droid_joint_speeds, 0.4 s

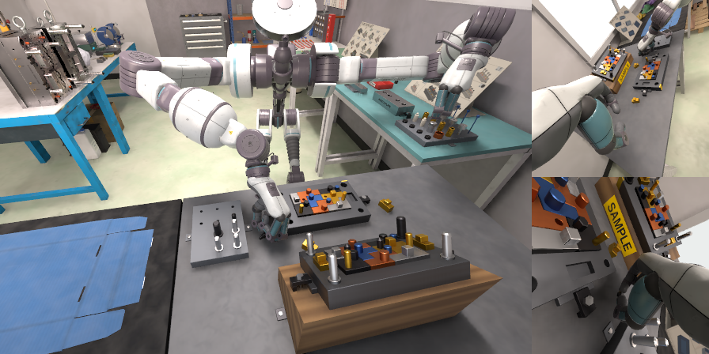R joints -36 145 65 102 55 -49 37, 868 -77 19, 31 -29 -91, 76 65 5, 0, tips 24 44 133, 27 72 135, 9 54 84. L joints 149 87 -83 112 107 -80 -5, 600 444 247, 0 0 -100, -82 57 0, 10, tips 24 -37 133, 26 -80 136, 8 -54 93. Torso joints 279. Base. Camera 1270 -65 573, -77 -1 -64, 0 100 -1

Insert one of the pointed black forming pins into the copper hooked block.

[0.01, -0.01, 0.03, 0.00, 0.03, -0.02, -0.04, 1.00, 0.000, 0.000, 0.000, 0.000, 0.000, 0.000, 0.000, 0.000, 0.000, 0.00, 0.00, 0.00, 0.00, 0.00, 0.00, 0.00, 0.92, 0.000, 0.000, 0.000, 0.000, 0.000, 0.000, 0.000, 0.000, 0.000, -0.001, 0.000, 0.000, 0.000]
